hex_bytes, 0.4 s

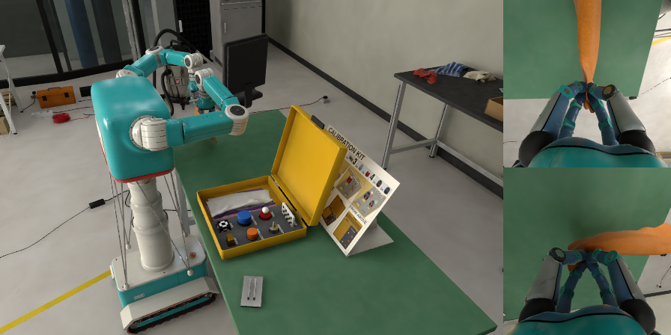R -213 791 1583, -4 99 13, 45 -10 89, 4, tips 0 -11 121, 5 0 119, 0 6 119, -7 0 120. L -271 791 1744, 4 99 -13, -43 -10 -89, 3, tips 0 7 124, 8 0 125, 0 -9 124, -8 0 124. Base. Camera 952, 0 56 83, 100 1 0

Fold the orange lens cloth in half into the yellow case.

800800800800800800FFF800800800800800800800800800800800800800800800800800800FFF800800800800800800800800800800800800800800800
